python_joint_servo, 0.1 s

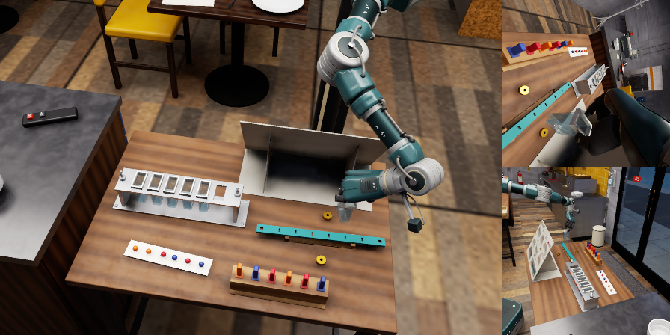R joints 57 72 -75 63 68 -112 108, 330 -586 208, -39 33 -86, -64 -77 -1, 16, tips 15 25 124, 15 69 125, 7 45 63, -10 43 56, -22 42 50. Torso joints 879. Base. Camera 610 -1271 1099, -44 49 -75, 71 70 4
arm.servo_j([0.988, 1.253, -1.308, 1.092, 1.190, -1.954, 1.890])
arm.gripper.move(0.016)
arm.move_thumb(0.015, 0.025, 0.124)
arm.move_index(0.015, 0.069, 0.125)
arm.move_middle(0.007, 0.045, 0.063)
arm.move_ring(-0.010, 0.043, 0.056)
arm.move_little(-0.022, 0.042, 0.050)
torso.move(0.879)
base.move(0.000, 0.000, 0.000)

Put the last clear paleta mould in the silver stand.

arm.servo_j([0.988, 1.261, -1.322, 1.104, 1.127, -1.906, 1.805])
arm.gripper.move(0.001)
arm.move_thumb(0.015, 0.035, 0.122)
arm.move_index(0.016, 0.059, 0.123)
arm.move_ring(-0.010, 0.044, 0.056)
arm.move_little(-0.021, 0.042, 0.050)
